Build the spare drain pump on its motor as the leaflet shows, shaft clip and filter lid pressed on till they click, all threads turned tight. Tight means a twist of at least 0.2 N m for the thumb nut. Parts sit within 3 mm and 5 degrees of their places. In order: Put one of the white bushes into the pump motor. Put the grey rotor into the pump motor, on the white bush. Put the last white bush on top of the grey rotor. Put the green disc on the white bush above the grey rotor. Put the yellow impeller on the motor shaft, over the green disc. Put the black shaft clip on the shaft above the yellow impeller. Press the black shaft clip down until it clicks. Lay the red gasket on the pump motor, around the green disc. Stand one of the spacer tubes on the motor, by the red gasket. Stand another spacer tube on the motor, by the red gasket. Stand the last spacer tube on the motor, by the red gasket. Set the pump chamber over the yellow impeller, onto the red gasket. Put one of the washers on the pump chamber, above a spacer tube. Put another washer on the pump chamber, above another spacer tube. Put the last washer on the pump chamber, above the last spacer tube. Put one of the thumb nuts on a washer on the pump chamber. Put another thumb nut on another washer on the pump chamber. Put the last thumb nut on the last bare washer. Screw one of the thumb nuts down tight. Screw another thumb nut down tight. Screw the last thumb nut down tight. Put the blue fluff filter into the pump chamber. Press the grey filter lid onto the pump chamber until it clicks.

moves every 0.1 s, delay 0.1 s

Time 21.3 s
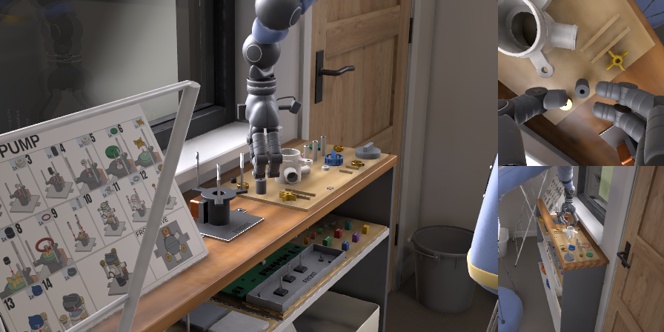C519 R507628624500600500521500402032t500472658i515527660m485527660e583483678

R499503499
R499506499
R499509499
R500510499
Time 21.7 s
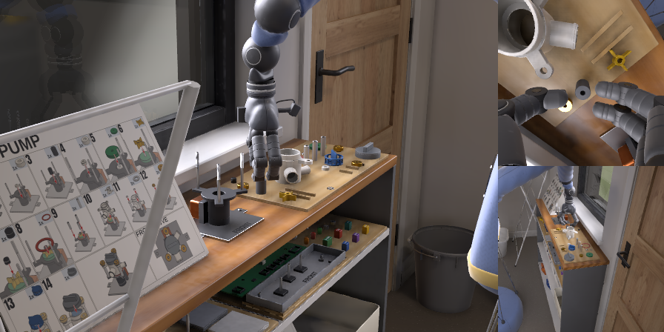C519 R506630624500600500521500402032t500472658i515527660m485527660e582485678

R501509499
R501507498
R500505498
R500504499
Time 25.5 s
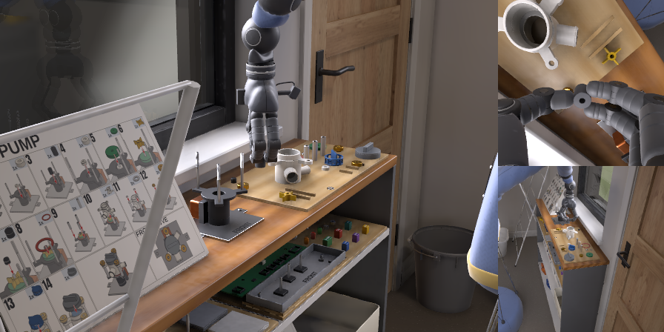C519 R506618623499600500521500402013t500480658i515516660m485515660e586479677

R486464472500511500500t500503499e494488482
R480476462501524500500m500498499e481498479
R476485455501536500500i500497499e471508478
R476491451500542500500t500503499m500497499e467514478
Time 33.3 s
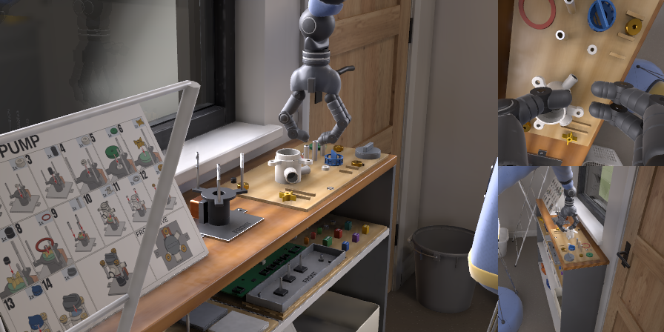C519 R537619651500600499597500476022t500477658i515522660m485522660e620478698

R516519518e514543533
R513524515e508532522
R508523508
R503518502
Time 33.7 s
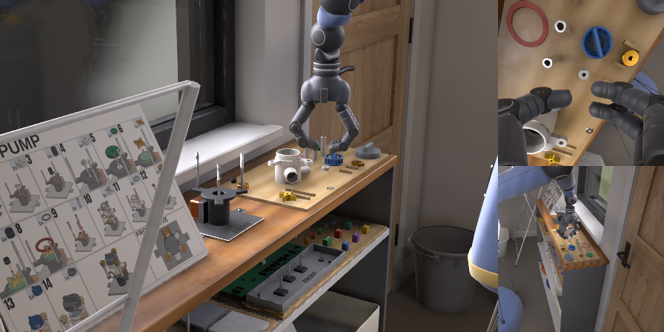C519 R544628660500600499598500483022t500477658i515522660m485522660e626495712

R502510500
hold
hold
hold
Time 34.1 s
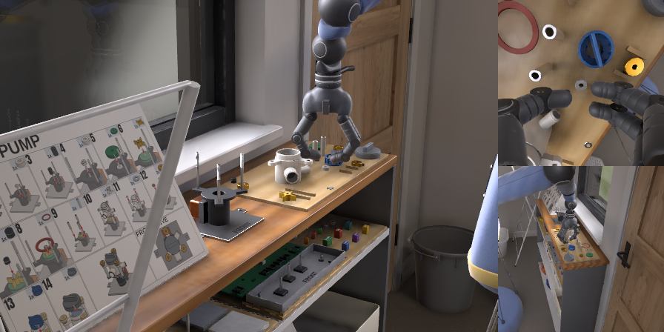C519 R545633661500600500598500482022t500477658i515522660m485522660e626498714

R500502498e499508503
R499506497e498515507
R500509498e498520509
R500510499e498520509
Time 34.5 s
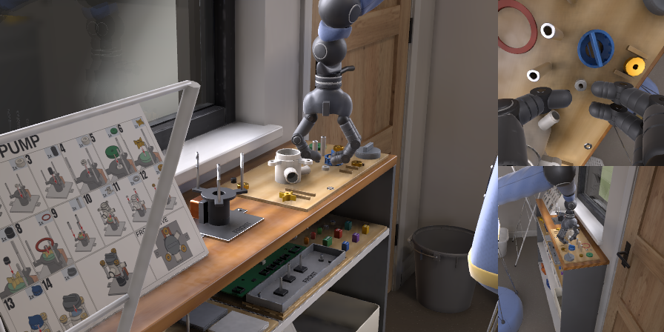C519 R545634661500600500598500482022t500477658i515522660m485522660e625500715

R501510498
R500508498
R500505498
R500503499
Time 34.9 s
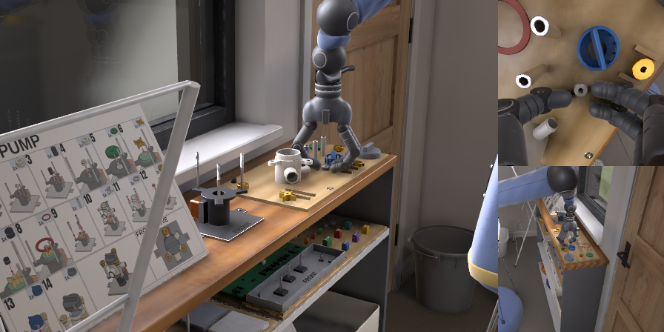C519 R545639661500600500598500482022t500477658i515522660m485522660e624506717

hold
hold
R500500499t500504500i500495500m500495500
R500498499
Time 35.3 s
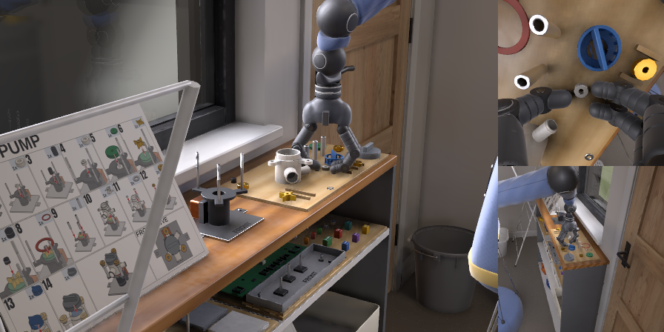C519 R544639661500600500598500482022t500477658i515522660m485522660e623506717

Ri500495500
Rt500503500i500495500m500495500
Rt500503500i500495500m500495500
Rt500503500i500495500m500495500
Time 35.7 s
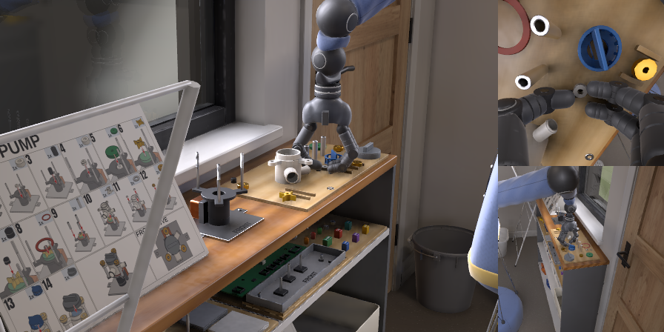C519 R544639661500600500598500482012t500481658i515515660m485516660e623506717

Rt500499500i500501500m500495500
Rm500495501
Ri500500499m500495500
Rt500502499i500498499m500500499
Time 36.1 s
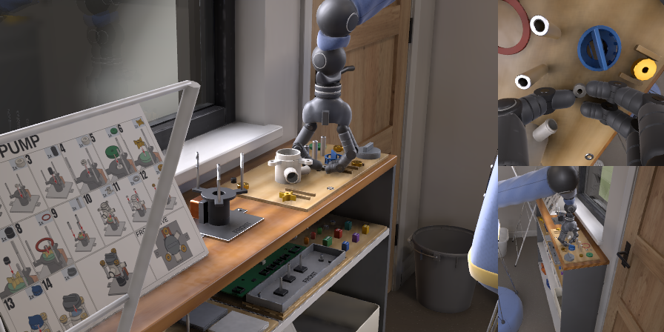C519 R544639661500600500598500482009t500481659i515515660m485510660e624506717

R500497499t500504499i500496499m500500499
R500495499t500505499m500500499
R501493498
R501492498i500495498
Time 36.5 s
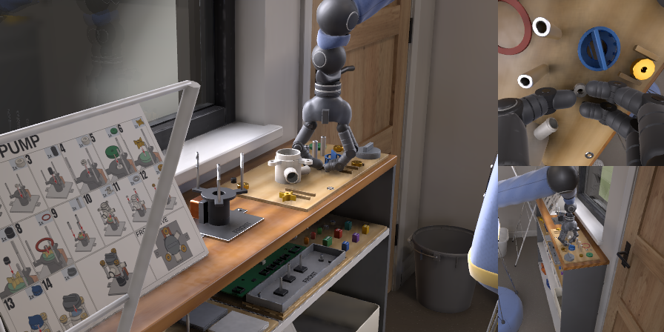C519 R544638661500600500598500482007t500483659i515515661m485509659e624506717

R500490499
R500489499m500499500
R500489498
R500490498
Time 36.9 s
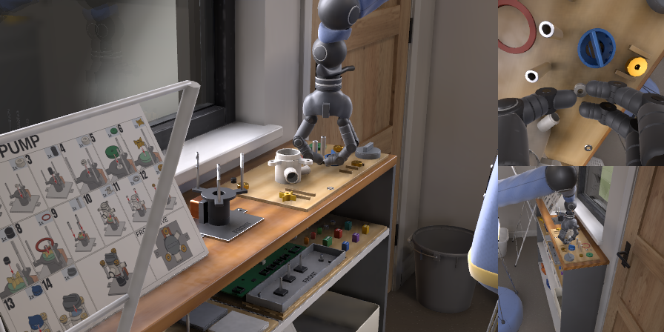C519 R545634661500600500598500482006t500483659i515515661m485508659e625504717

hold
hold
hold
hold
R499489498
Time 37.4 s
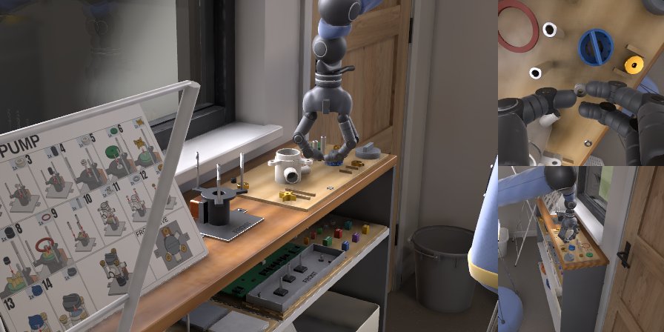C519 R544632661500600500598500482006t500483659i515515661m485508659e626503717

R497480495e503489495
R490473486e495483490
R483471478500502500500
R481477475500512499500
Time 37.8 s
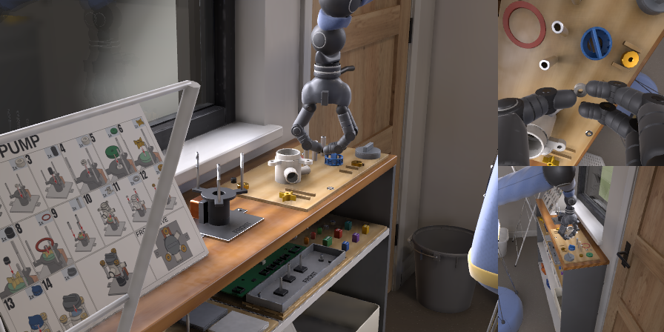C519 R543626658500600500598500482006t500483659i515515661m485508659e625498714

R482486476500524500500
R477488471500533500500e472497487
R471487464500538500500e464496481
R465485456500539500500e457496476
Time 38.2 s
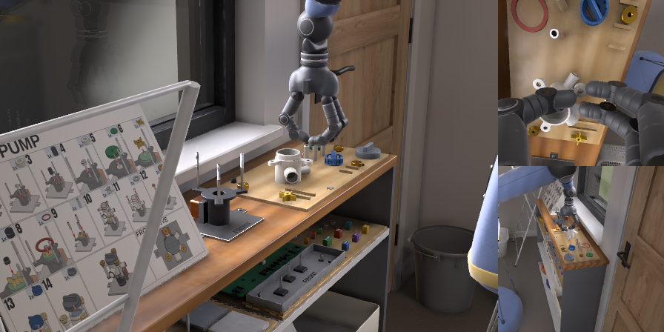C519 R534618648500600500588500452006t500483659i515515661m485508659e615494708

R462484452500538500500e455498474
R462484452500538501500e456499473
R462484451500538501500e456501471
R462484452500538501500e457502469
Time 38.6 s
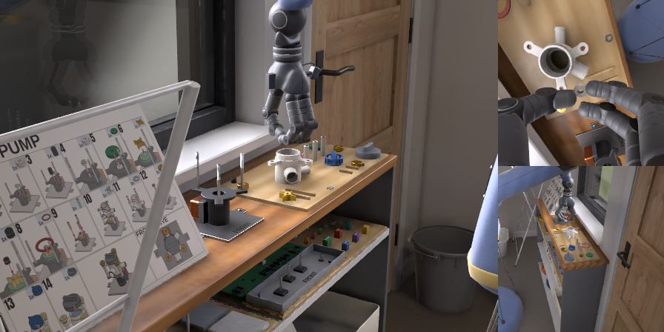C519 R518612628500600500548500412006t500483659i515515661m485508659e596492695

R462484452500538500500e460492460
R461484452500538501500e464486455
R463484453500538501500e466493460
R472488463500539501500e474499470
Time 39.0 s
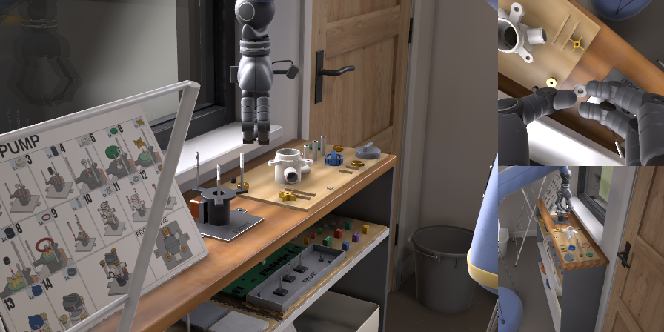C519 R502605607501600500492500400006t500483659i515515661m485508659e578488677

R479492474500539501500e484495475
R485496480500530501500e488497481
R487498481500519501500e486503485
R485504480
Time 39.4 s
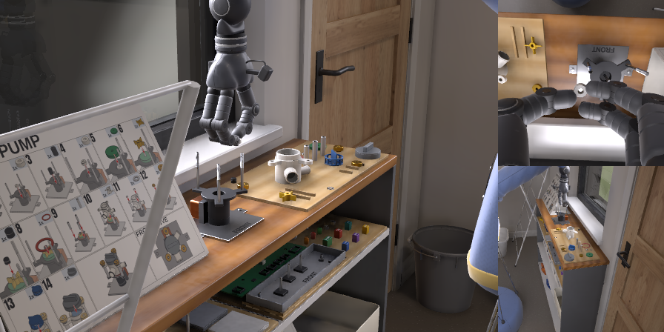C519 R492602595501600500443501418006t500483659i515515661m485508659e570486665

R484510480500502501500
R487518483
R492523488
R496523493
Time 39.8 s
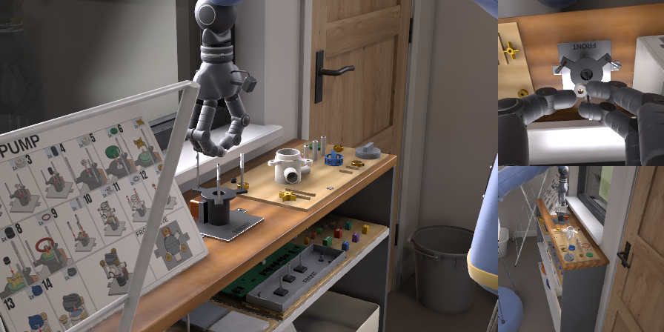C519 R485606587500600500436500423006t500483659i515515661m485508659e562490658

R498519496e492512499
R500510498
R501502498500500500500
hold
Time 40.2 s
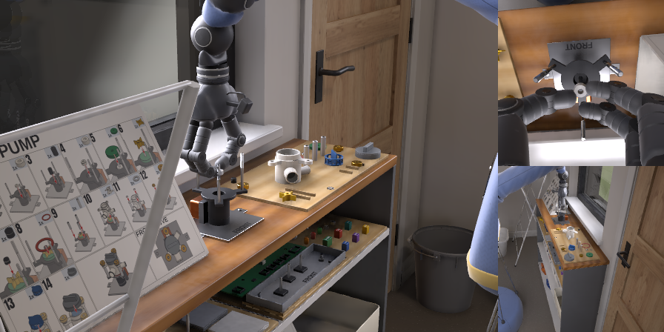C519 R484614585500600500437500423006t500483659i515515661m485508659e559494657

hold
R500501500
R499503500
R499503499
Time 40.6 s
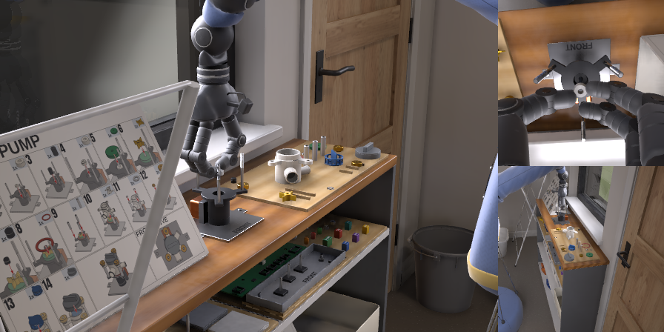C519 R484615585500600500436500423006t500483659i515515661m485508659e559495657

R500503498
R501503498
R501505499
R501508499
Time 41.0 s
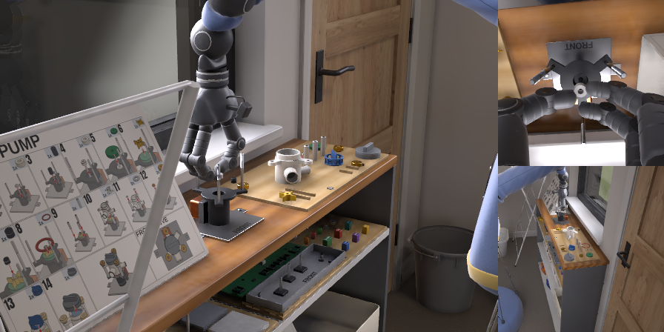C519 R484616585500600500436500423006t500483659i515515661m485508659e558496658

R500510499
R500510498
R500509498
R501506498
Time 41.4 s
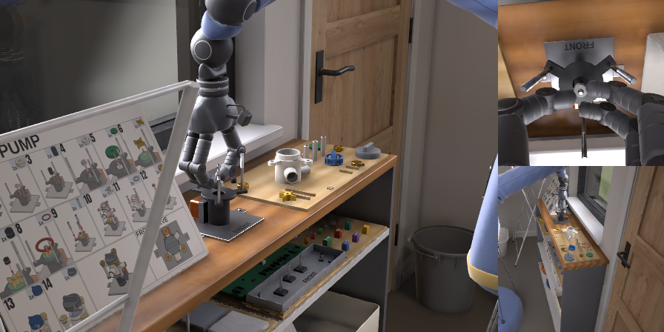C519 R484621586500600500436500423006t500483659i515515661m485508659e557499658

R501504499
R500502499
hold
hold
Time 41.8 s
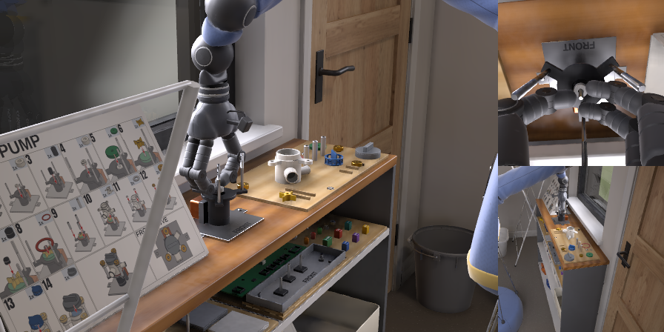C519 R484623586500600500436500423006t500483659i515515661m485508659e556500658

hold
Rt500501499i500497499
Rt500499500i500499500
Rt500498500i500502500m500502500
Rt500497500i500504500m500503500
Rt500496500i500505500m500505500
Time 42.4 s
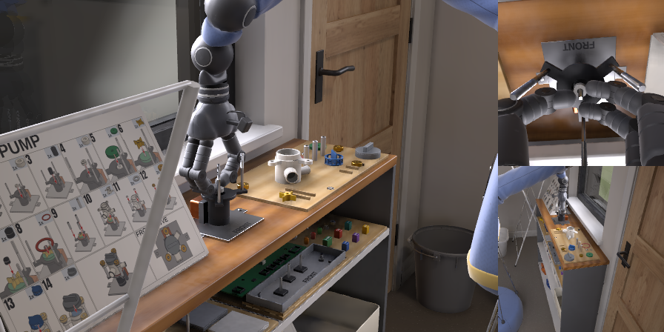C519 R484623586500600500436500423007t500482659i515515661m485508659e556500658

Rm500510501
Rt500499500
Ri500501499
Ri500500499
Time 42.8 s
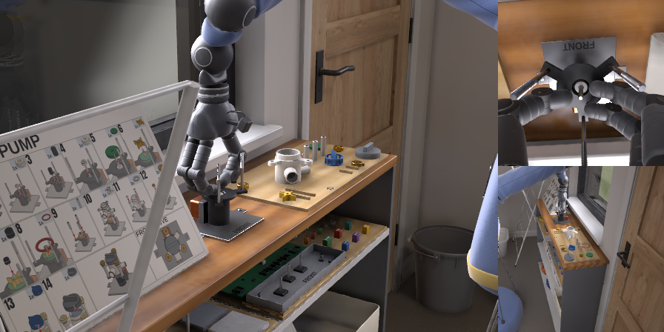C519 R484623586500600500436500423018t500478659i515520661m485517660e556500658

Rm500501500
R500497498
R500494498
R501491499
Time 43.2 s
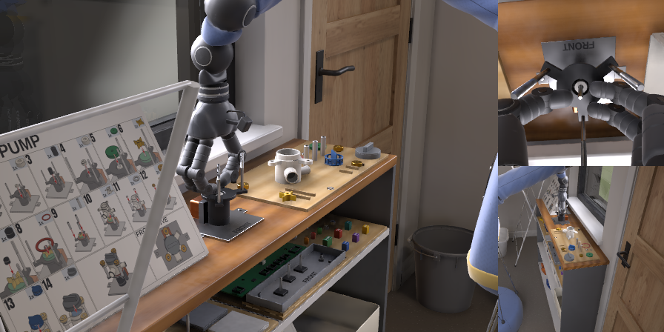C519 R484622585500600500436500423019t500478659i515520660m485519660e556500658

R501488499e503492498
R500483499
R500476498
R500473498
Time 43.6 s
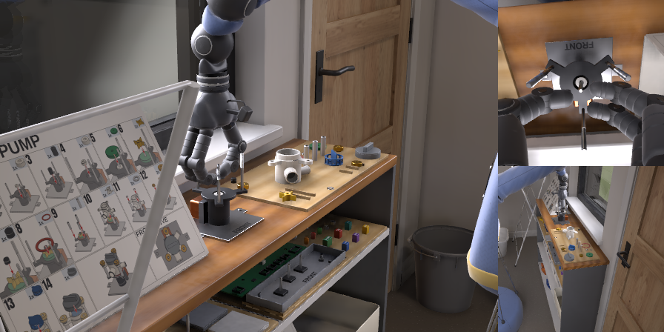C519 R484617585500600500436500423019t500478659i515520660m485519660e558496658

R500472499
R500475499
R500480499e505489496
R500487499
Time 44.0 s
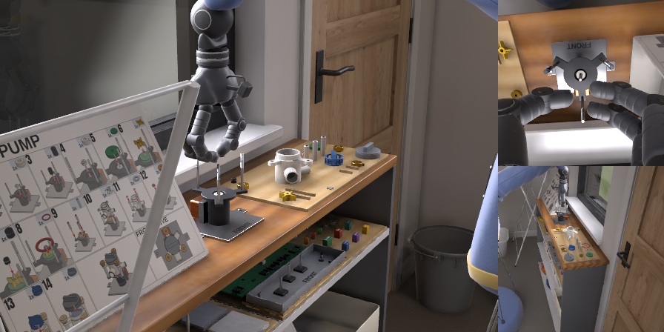C519 R484606585500600500437500423019t500478659i515520660m485519660e561491657

hold
hold
hold
hold
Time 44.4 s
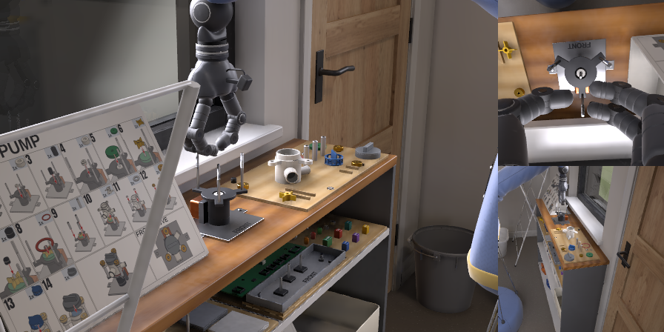C519 R484604585500600500437500423019t500478659i515520660m485519660e562488656

R504493504t500496499i500504500m500504500
R508488512t500488501i500512500m500513500
R514491526t500486500i500514500m500515500
R520498538m500511500e523499531
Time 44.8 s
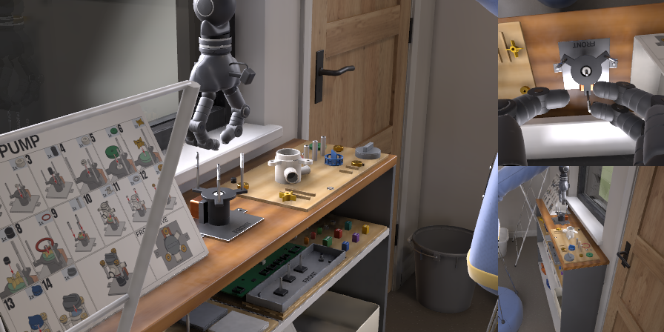C519 R486601589500600500436500423033t500471659i515527660m485527660e564487658

R525504548500499500500e529501538
R528508553e533503542
R530509555e535505542
R530509555500499499500e536506540
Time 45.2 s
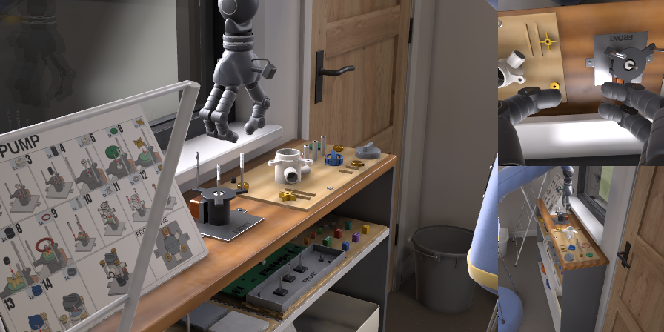C519 R497604611499600500437500422048t500464659i515534660m485535660e577487675

R530510556e537507538
R530510556e539508536
R530509556501499500500e540509534
R529509556e540509532
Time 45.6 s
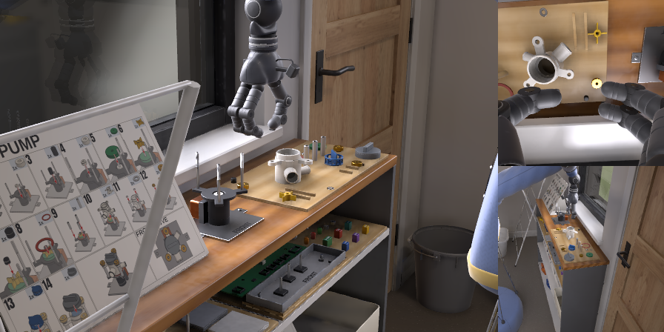C519 R509608636500600499438499421048t500464659i515534660m485535660e594489692

R529509555e541509530
R529509556e540511527
R530509556501499499500e541512526
R530509556e540512523
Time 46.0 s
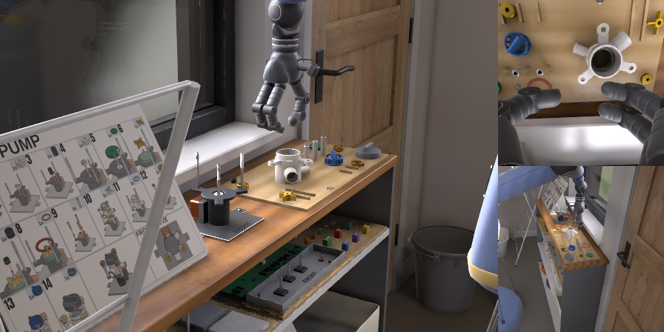C519 R521613661499600500439499421048t500464659i515534660m485535660e612493706

R530509556e541512521
R529509555501499500500e540512519
R526508549e535512516
R523508543501499500500e529511512
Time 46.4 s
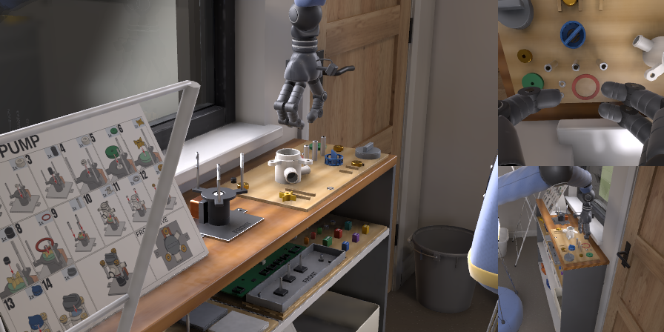C519 R534617686500600499440499420048t500464659i515534660m485535660e631498715

R519510536
R517512530
R513517524
R511522520
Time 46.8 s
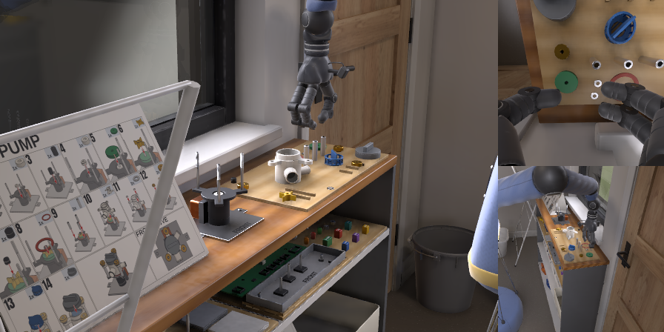C519 R541623702499600500441499419048t500464659i515534660m485535660e642503721

R507522512e502513506
R504519504e498510504
R501510499
hold
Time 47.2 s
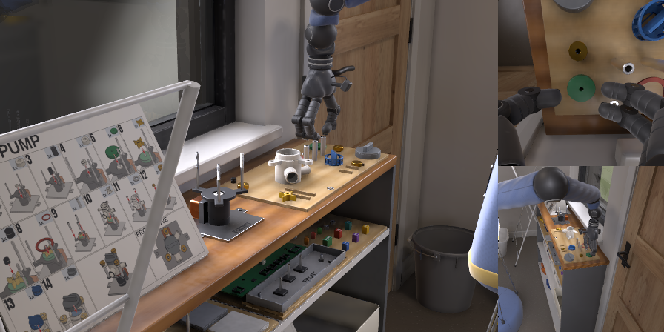C519 R544632706500600500441500419048t500464659i515534660m485535660e644508723

R500498499
hold
hold
hold
R500502499
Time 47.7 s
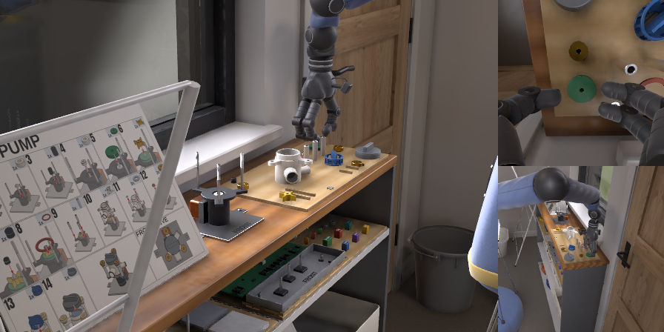C519 R544633707500600500441500419048t500464659i515534660m485535660e644508723

R500505500
R500508500
R500510499
R501509498
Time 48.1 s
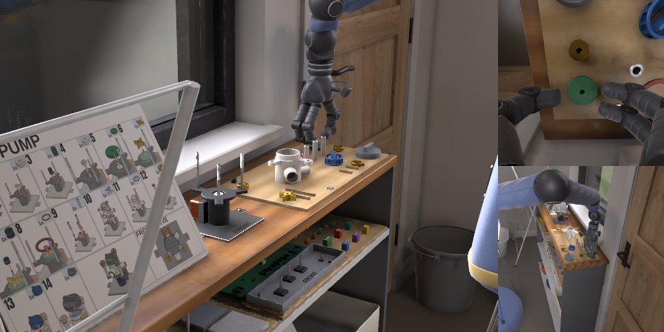C519 R544636707500600500441500419048t500464659i515534660m485535660e644510724

R501507498e500514505
R500504499e501516506
R500503499e500515505
Re500509503
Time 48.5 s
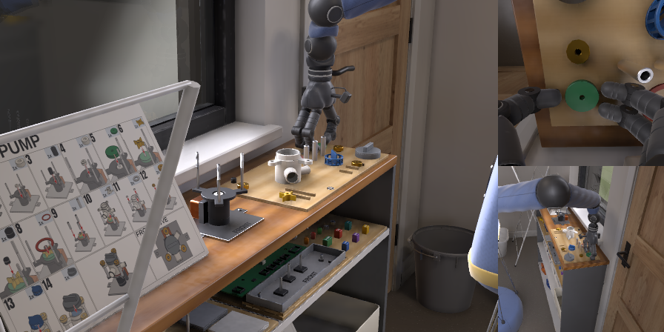C519 R544639707500600500441500419048t500464659i515534660m485534660e643514725

hold
hold
R501499499t500505500i500496501m500495501
hold
R501499499i500495500m500495500
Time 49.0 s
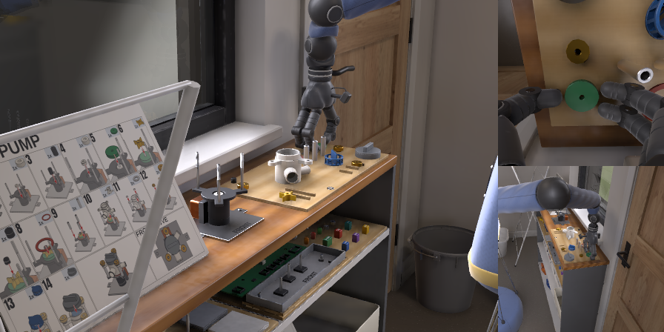C519 R544639707499600500441500419044t500466659i515533660m485533660e644516726

Rt500506500i500495500m500495500
Ri500495500m500495500
Ri500495500m500495500
R500499499t500498500i500499500m500500499
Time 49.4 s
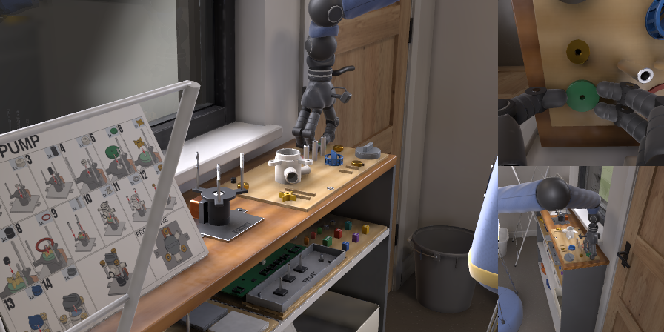C519 R544639707499600500441500419035t500471659i515528660m485529661e644516726

R500499499t500500499i500499499m500498499
Rt500503498i500498499m500497499
hold
R500497499i500497499m500496499
R500495499t500503499
R500492498
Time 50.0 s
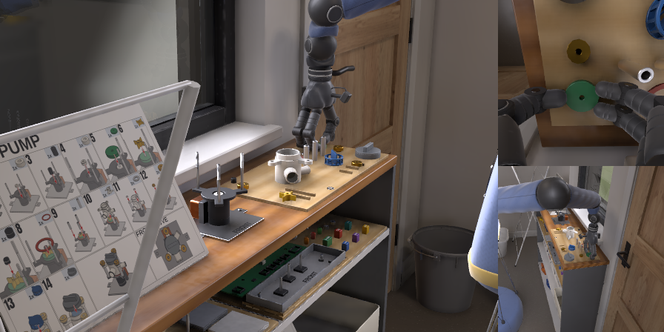C519 R544638707500600500441500419034t500471658i515527660m485528660e644516726

R500491498t500504499
R500489498
R500488499
R501489499
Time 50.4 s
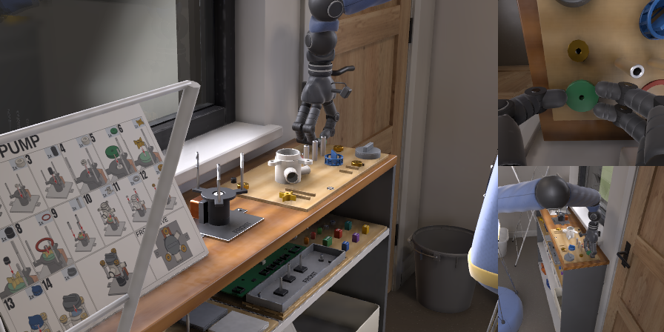C519 R544635707499600500441500419034t500471659i515527660m485528660e644514726

R501491499500500499500
hold
R499497498
hold
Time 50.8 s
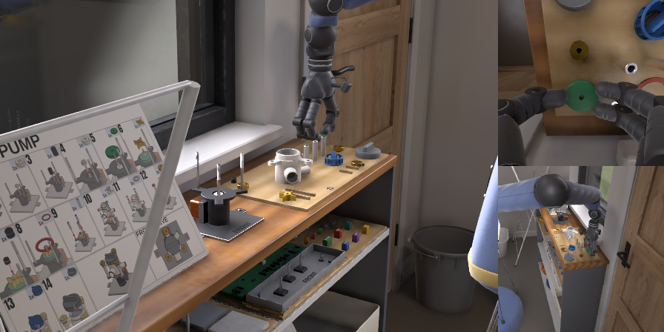C519 R544632707500600500441500419034t500471659i515527660m485528660e645513725

hold
hold
hold
R501498499
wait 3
R500489496
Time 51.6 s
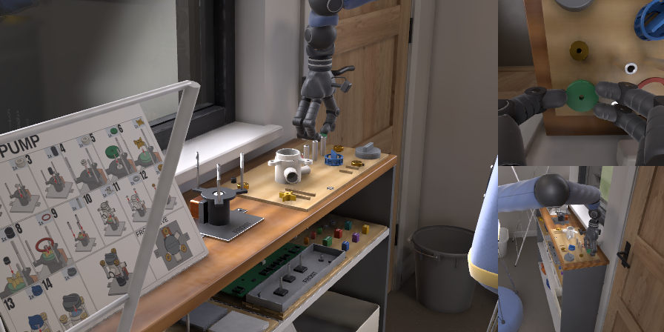C519 R544632707500600500441500419034t500471659i515527660m485528660e645513725

R498479493
R492472482e493485493
R485471469e483482490
R479476457500501500500e474485489
